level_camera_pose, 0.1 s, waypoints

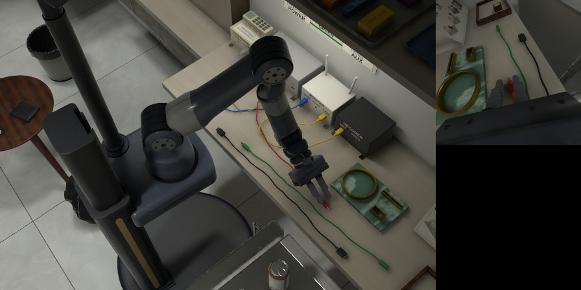R 204 1379 713, 45 62 -65, -82 0 -58, 21. Camera 1418, -7 83 55, 100 9 0
R551845428545562435418500442021

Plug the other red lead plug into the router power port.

R551850428545562435418500443021
